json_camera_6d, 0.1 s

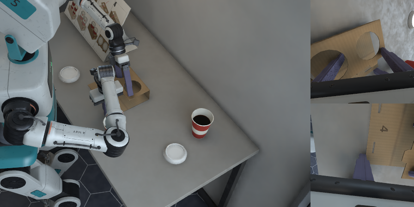R -206 44 1760, -7 61 79, 85 -37 37, 0. L -130 -65 1810, 16 90 40, 37 32 -87, 115. Base. Camera 1428, 5 -62 -78
{"right": {"position": [-0.206, 0.044, 1.760], "rotation": [-0.515, -0.699, 0.497, 0.854, -0.370, 0.366], "gripper": 0.000}, "left": {"position": [-0.130, -0.065, 1.810], "rotation": [0.914, -0.287, 0.287, 0.374, 0.323, -0.869], "gripper": 0.115}, "base": [0.000, 0.000, 0.000]}

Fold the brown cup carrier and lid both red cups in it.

{"right": {"position": [-0.201, 0.039, 1.755], "rotation": [-0.504, -0.768, 0.396, 0.854, -0.375, 0.360], "gripper": 0.000}, "left": {"position": [-0.131, -0.061, 1.816], "rotation": [0.915, -0.281, 0.290, 0.373, 0.313, -0.873], "gripper": 0.116}, "base": [0.000, 0.000, 0.000]}
